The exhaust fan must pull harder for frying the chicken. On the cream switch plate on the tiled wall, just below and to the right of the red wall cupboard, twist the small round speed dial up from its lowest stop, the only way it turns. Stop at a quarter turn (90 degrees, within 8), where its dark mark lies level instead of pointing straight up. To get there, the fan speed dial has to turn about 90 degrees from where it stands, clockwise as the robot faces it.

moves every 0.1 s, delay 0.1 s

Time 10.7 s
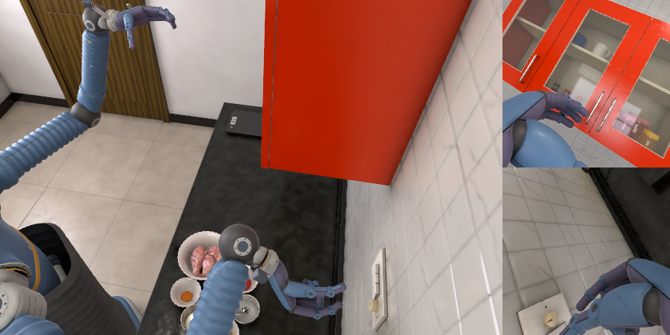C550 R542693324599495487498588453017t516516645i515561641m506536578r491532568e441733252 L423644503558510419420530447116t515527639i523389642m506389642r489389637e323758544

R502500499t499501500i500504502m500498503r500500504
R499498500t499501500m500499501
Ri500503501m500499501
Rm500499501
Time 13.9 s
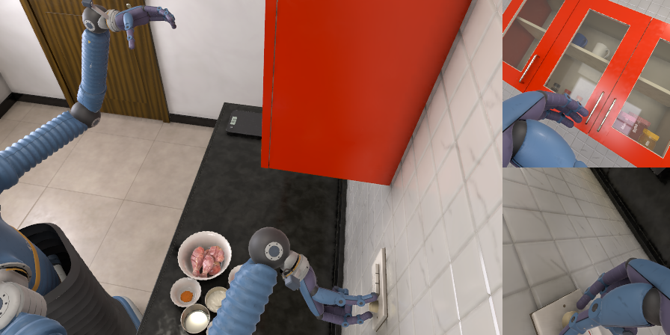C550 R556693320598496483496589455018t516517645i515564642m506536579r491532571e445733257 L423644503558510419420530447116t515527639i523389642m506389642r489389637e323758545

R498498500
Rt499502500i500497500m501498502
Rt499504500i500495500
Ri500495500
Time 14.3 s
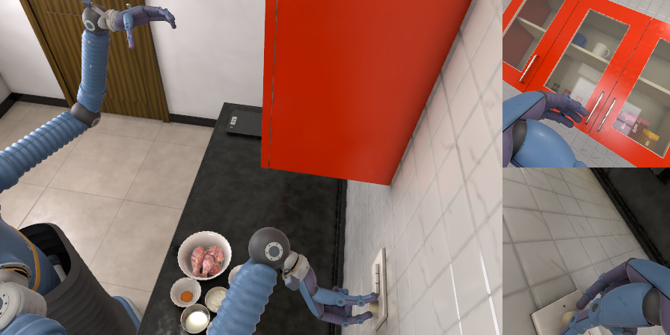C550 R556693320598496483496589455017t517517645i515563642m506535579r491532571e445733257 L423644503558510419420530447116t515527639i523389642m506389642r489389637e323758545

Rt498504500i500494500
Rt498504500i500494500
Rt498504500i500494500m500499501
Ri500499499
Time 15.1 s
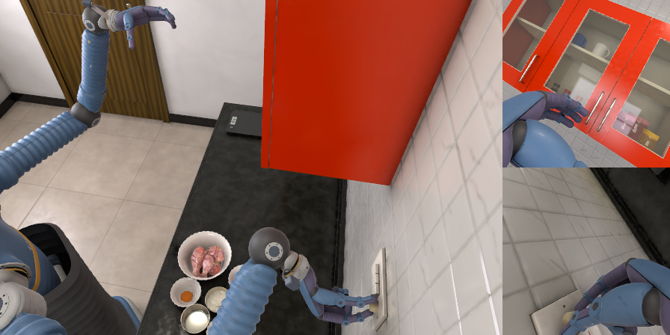C550 R556693320598496483496589455011t517520645i515557642m506536579r491532571e445733257 L423644503558510419420530447116t515527639i523389642m506389642r489389637e323758545

Rt498500500
Rt498504500i500495498r500500499
Rt499510500i501489496m500499497r500500496
Rt499516500i501485494m500500496
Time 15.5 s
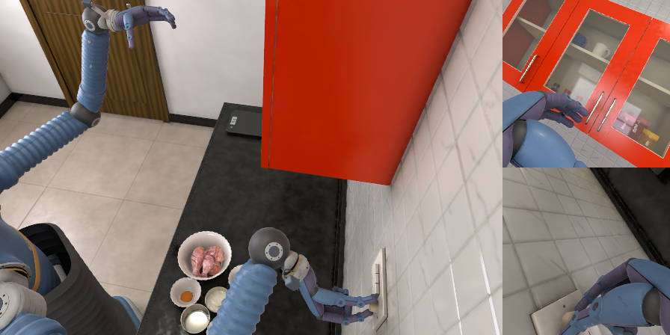C550 R556693320598496483496589455010t516521645i515557642m506536579r491532570e445733257 L423644503558510419420530447116t515527639i523389642m506389642r489389637e323758545

Rm500500496r500500496
Rm500500496r500501496
hold
Rm500500496r500501497
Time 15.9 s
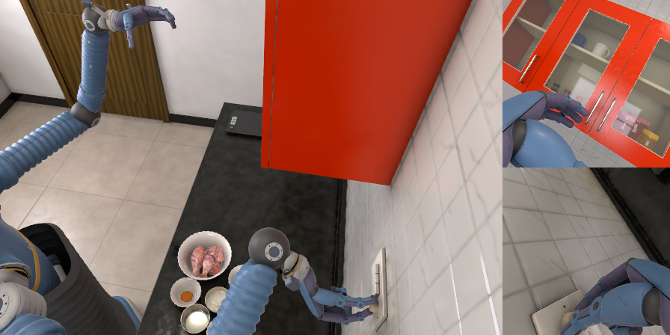C550 R556693320598496483496589455009t516523645i514555641m506537576r491532564e445733257 L423644503558510419420530447116t515527639i523389642m506389642r489389637e323758545

Rr500501497
hold
Rm500500496r500501497
hold
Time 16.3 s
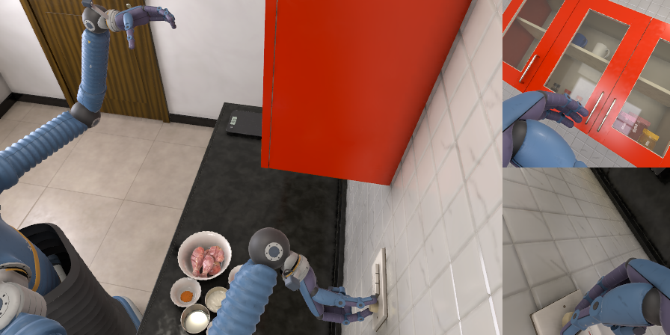C550 R556693320598496483496589455009t516523645i514555641m506537574r491534561e445733257 L423644503558510419420530447116t515527639i523389642m506389642r489389637e323758545

Rr500501497
R498498501504500499500m501500496r500502498
R498498501509500498500e499499499
R498498501515500497500
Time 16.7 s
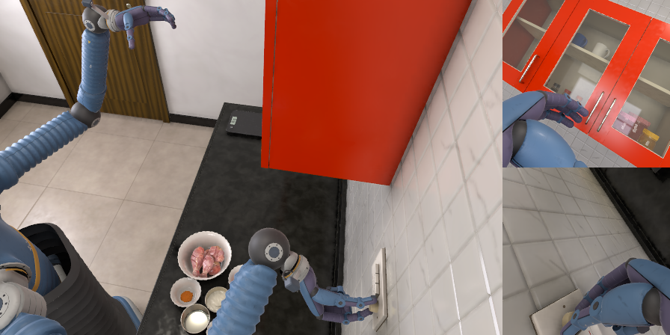C550 R556693320598495483497591459009t516523645i514555641m507537571r491535558e445733256 L423644503558510419420530447116t515527639i523389642m506389642r489389637e323758545

R498498501519500496500
R498498501523500495500
R498498502524500495500
R498497502525500495500
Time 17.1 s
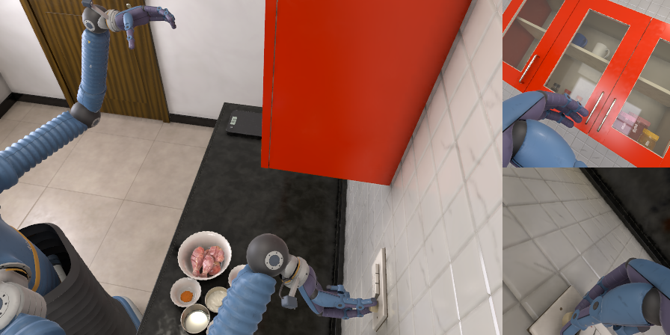C550 R556693320598495481503599487009t516523645i514555641m507538571r491536558e443733254 L423644503558510419420530447116t515527639i523389642m506389642r489389637e323758545

R498497502525500495500
R498497501525499495500
R498497501524499495500t498514500m500500497
R498497502524500494500
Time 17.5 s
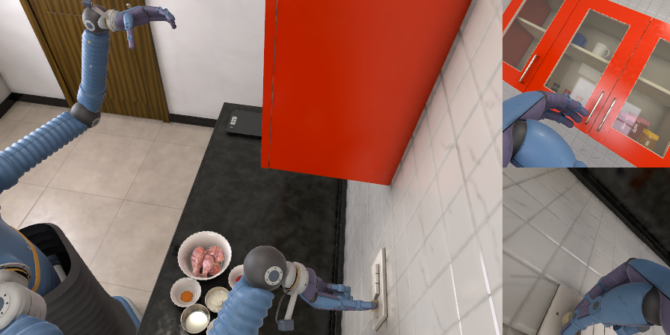C550 R556693320598495479510597523009t517523645i514556641m507538570r491536558e440734250 L423644503558510419420530447116t515527639i523389642m506389642r489389637e323758545

R498497502524500494500
R498497502525499495500
R498497501525499495500
R498496501524499494500
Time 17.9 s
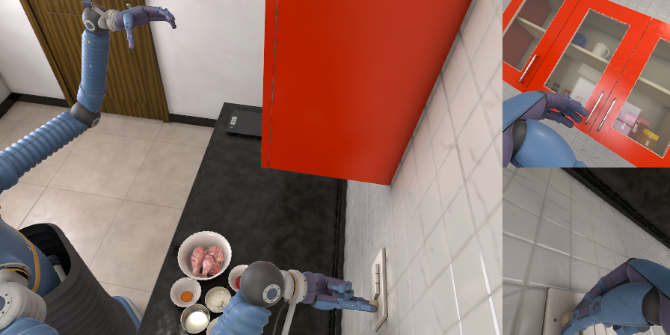C550 R556693321597496477517581556009t516523645i514555641m507538569r491536558e435736245 L423644503558510419420530447116t515527639i523389642m506389642r489389637e323758545

R498496502523499494500
R498496502521499495500
R498496501518500496500
R498497501513500497500
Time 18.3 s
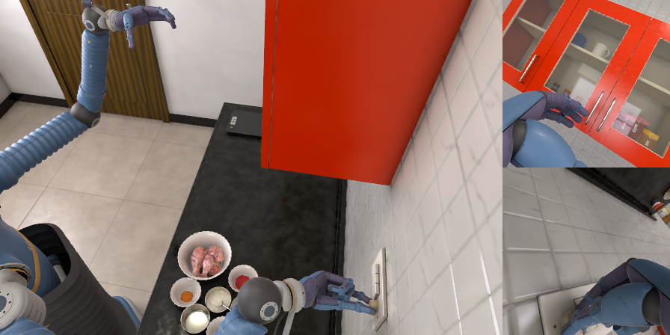C550 R556693321597497476521557579009t516523645i514555641m507538569r491536558e430737239 L423644503558510419420530447116t515527639i523389642m506389642r489389637e323758545

R498497501508499498500
hold
R498497501501500499500
Rt497514499m500500497
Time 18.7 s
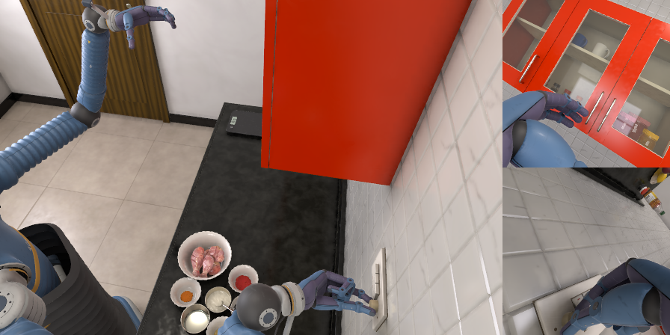C550 R556693321597498476522548585009t516523645i514555641m507538569r491536558e427737237 L423644503558510419420530447116t515527639i523389642m506389642r489389637e323758545

hold
hold
hold
hold
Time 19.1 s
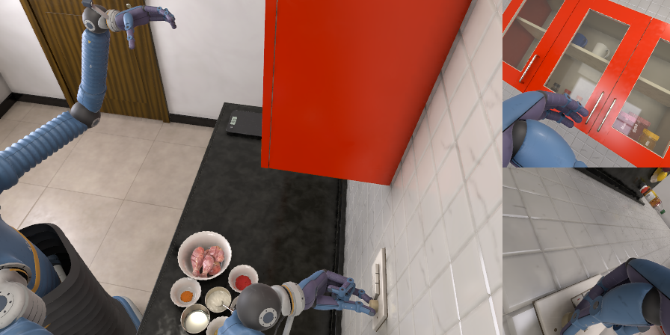C550 R556693321597497476523548585009t516522645i514555641m506538568r491536558e427737237 L423644503558510419420530447116t515527639i523389642m506389642r489389637e323758545

hold
hold
hold
hold
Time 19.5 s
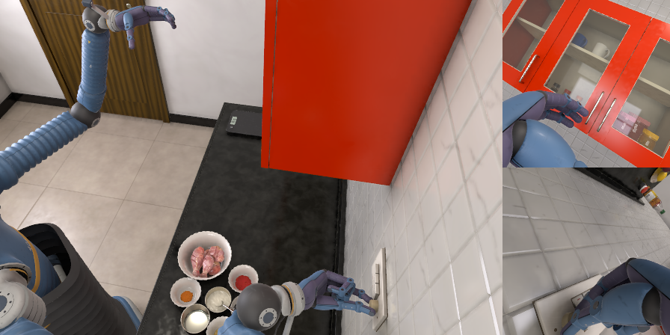C550 R556693321597497476523548585009t516522645i514555641m506538568r491536558e427737237 L423644503558510419420530447116t515527639i523389642m506389642r489389637e323758545

hold
Rt498511500i502491497
Rt499504500i501497499m500500499
Rt500499500i499500500m500500499
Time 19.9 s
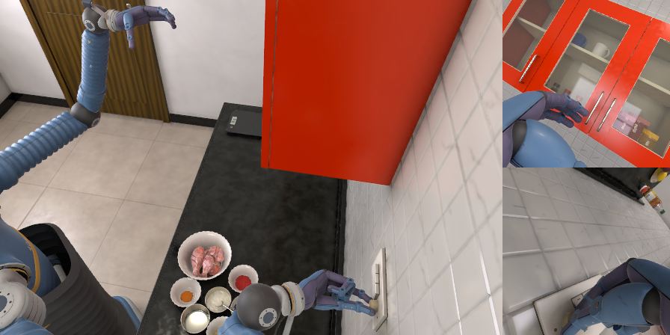C550 R556693321597497476523548585010t516522645i515555642m506538568r491536558e427737237 L423644503558510419420530447116t515527639i523389642m506389642r489389637e323758545

R498497500i499501500m500500499
Rt500499500m500500499
Rt499499500i500501500
Rt499497500i500503500
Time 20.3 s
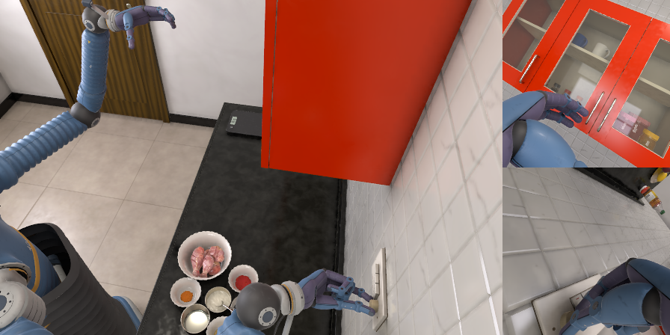C550 R556693321597497476523548585012t517520645i514557642m506538568r491536558e427737237 L422644503558510419421530447116t515527639i523389642m506389642r489389637e323758545

Rt498492500i500509500m500498503r500498504
Rt498490499i500512500m500499504r500498506
Rt499489499i501513500m500498508r500498506
Rt499490499i501512501m500499505r500499507
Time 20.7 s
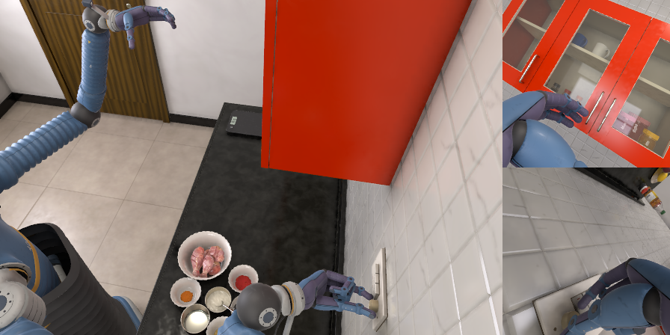C550 R556693321597497476523548585025t516512644i514568642m506537571r491534562e427737237 L423644503558510419420530447116t515527639i523389642m506389642r489389637e323758545

Rt499492499i500509500r500498506
Ri500505500m500500503r500498505
Rt500499500m500499505
hold
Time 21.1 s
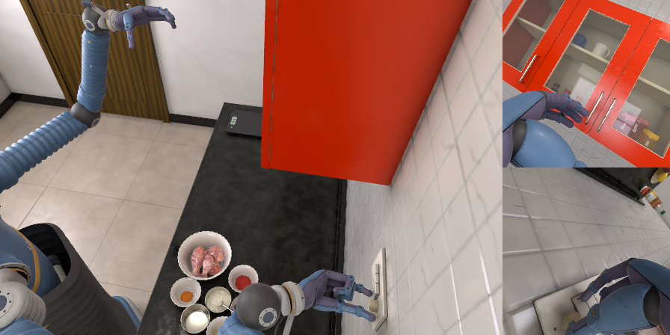C550 R556693321597497476523548585039t515503643i515578642m506535577r491531570e427737237 L423644503558510419420530447116t515527639i523389642m506389642r489389637e323758545

R497497501t500501500
R495497501
R490497502
R485498502
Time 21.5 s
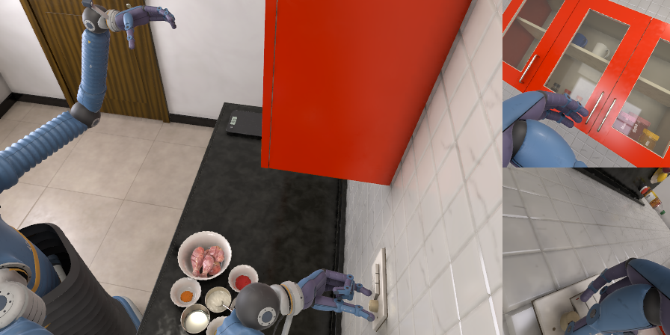C550 R555693321597497476523548585038t515503643i515578642m506535580r491531570e427737237 L423644503558510419420530447116t515527639i523389642m506389642r489389637e323758545

R478498504
R471497506e493503493
R467497507e492504493
R466498507e493504492
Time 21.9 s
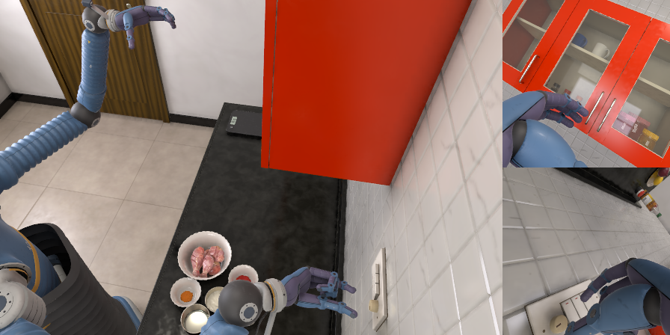C550 R546693323597497476523548585038t515504643i515578642m506535580r491531570e424738235 L422644503558510419420530447116t515527639i523389642m506389642r489389637e323758545

R469497506
R474497505
R485499503
hold
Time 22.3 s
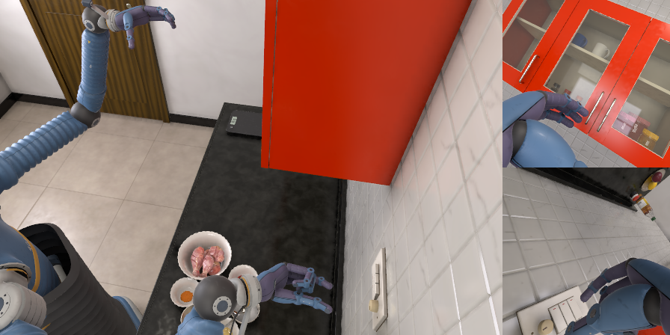C550 R535693325597497476523548585038t515504643i515578642m506535580r491531570e421739232 L422644503558510419420530447116t515527639i523389642m506389642r489389637e323758545

hold
hold
hold
R497497500
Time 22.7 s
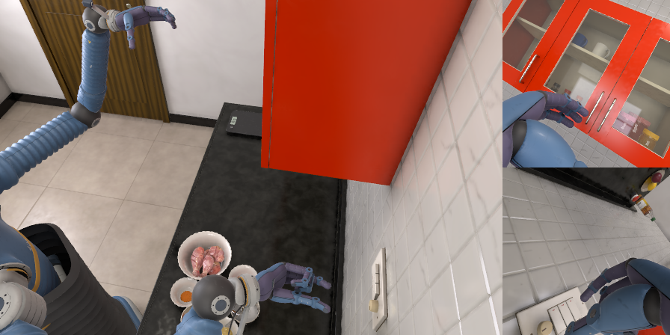C550 R534693325597497476523548585038t515504643i515578642m506535580r491531570e420739231 L423644503558510419420530447116t515527639i523389642m506389642r489389637e323758544

hold
hold
hold
hold
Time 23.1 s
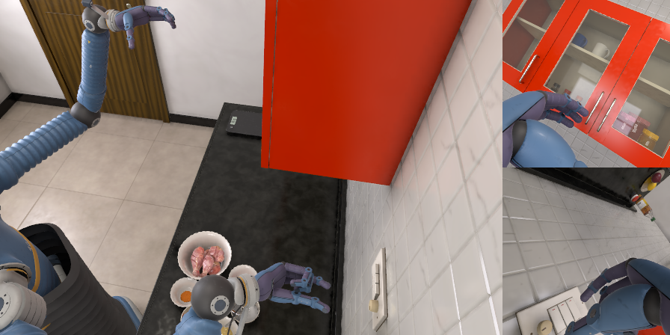C550 R534693325597497476523548585038t515504643i515578642m506535580r491531570e420739231 L423644503558510419420530447116t515527639i523389642m506389642r489389637e323758545

hold
hold
hold
hold
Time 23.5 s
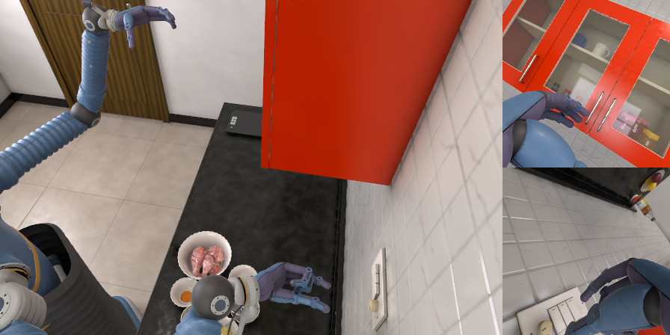C550 R534693325597497476523548585038t515504643i515578642m506535580r491531570e420739231 L423644503558510419420530447116t515527639i523389642m506389642r489389637e323758545

hold
hold
hold
hold
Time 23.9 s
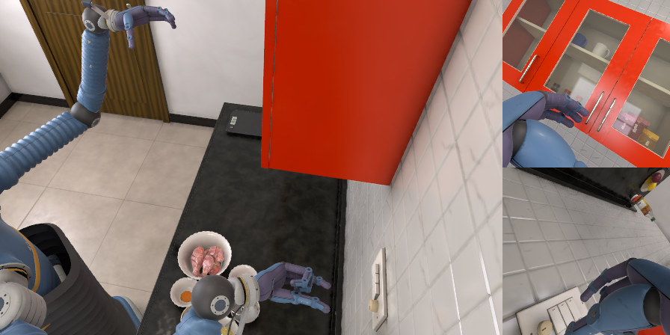C550 R534693325597497476523548585038t515504643i515578642m506535580r491531570e420739231 L423644503558510419420530447116t515527639i523389642m506389642r489389637e323758545

hold
hold
hold
hold
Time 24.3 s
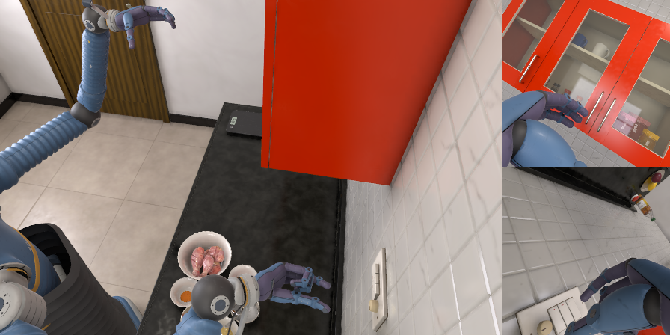C550 R534693325597497476523548585038t515504643i515578642m506535580r491531570e420739231 L423644503558510419420530447116t515527639i523389642m506389642r489389637e323758545

hold
hold
hold
hold
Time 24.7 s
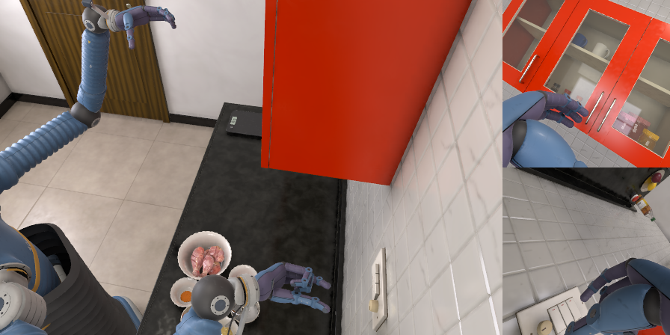C550 R534693325597497476523548585038t515504643i515578642m506535580r491531570e420739231 L423644503558510419420530447116t515527639i523389642m506389642r489389637e323758545

hold
hold
hold
hold
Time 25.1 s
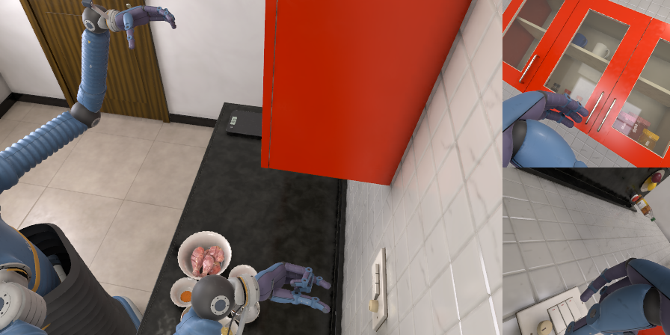C550 R534693325597497476523548585038t515504643i515578642m506535580r491531570e420739231 L423644503558510419420530447116t515527639i523389642m506389642r489389637e323758545

done
